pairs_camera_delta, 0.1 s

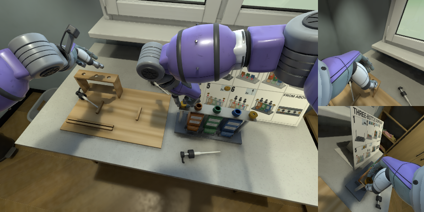R 89 -8 523, 1 59 81, 100 -5 3, 16, tips 16 30 124, 24 64 125, 6 60 125, -11 43 55. L -220 -154 517, 46 12 88, 67 60 -43, 34, tips 15 -22 125, 24 -71 125, 7 -71 125, -10 -40 66. Base. Head 3 54. Camera 573, 0 -58 -81

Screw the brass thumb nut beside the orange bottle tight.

R: position x=-1 y=-1 z=+1 rotation rx=+0.0 ry=-0.6 rz=-0.8 grip=-15 thumb thumb_x=+2 thumb_y=+8 thumb_z=-2 index index_x=-1 index_y=-5 index_z=-1 middle middle_x=+0 middle_y=-3 middle_z=-1 ring ring_x=+0 ring_y=+0 ring_z=+0 | L: position x=+0 y=+0 z=+1 grip=+1 thumb thumb_x=+0 thumb_y=+0 thumb_z=+0 index index_x=+0 index_y=+0 index_z=+0 ring ring_x=+0 ring_y=+0 ring_z=+0 | base forward=+0 left=+0 turn_left=+0.0 | head pan=-0.1 tilt=-0.1
